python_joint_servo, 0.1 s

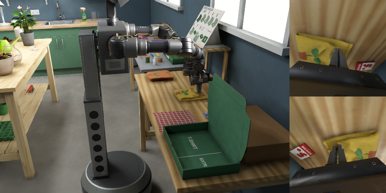R joints 89 4 -119 63 -54 11 64, 628 -64 889, 8 14 -99, -100 -1 -8, 6. L joints 89 8 -117 66 -55 9 62, 627 89 887, 8 -14 -99, 100 0 8, 4. Torso joints 798. Base. Camera -3 -1778 1658, 13 90 -41, 99 -15 -2
right.servo_j([1.561, 0.064, -2.074, 1.104, -0.943, 0.198, 1.112])
right.gripper.move(0.006)
left.servo_j([1.554, 0.133, -2.047, 1.156, -0.953, 0.164, 1.090])
left.gripper.move(0.004)
torso.move(0.798)
base.move(0.000, 0.000, 0.000)

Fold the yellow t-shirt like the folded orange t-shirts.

right.servo_j([1.524, 0.029, -2.100, 0.996, -0.916, 0.223, 1.064])
right.gripper.move(0.007)
left.servo_j([1.520, 0.107, -2.067, 1.068, -0.923, 0.173, 1.047])
left.gripper.move(0.001)
